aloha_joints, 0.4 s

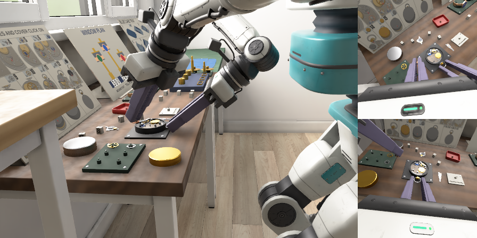R joints 91 -14 -122 106 -139 94 -44, 433 61 19, 79 -6 -62, -7 -100 0, 24. L joints 84 57 -97 119 -120 47 36, 511 134 68, 49 -39 -78, -61 -79 1, 5. Torso joints 228. Base. Camera 336 804 272, 11 -95 -31, -99 -9 -6
[1.466, 0.991, -1.698, 2.082, -2.094, 0.821, 0.620, 0.04, 1.589, -0.239, -2.133, 1.850, -2.418, 1.643, -0.767, 0.19, 0.228, 0.000, 0.000, 0.000]

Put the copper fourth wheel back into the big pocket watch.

[1.423, 0.800, -1.673, 2.041, -2.182, 0.905, 0.752, 0.05, 1.589, -0.239, -2.133, 1.850, -2.419, 1.644, -0.767, 0.11, 0.228, 0.000, 0.000, 0.000]
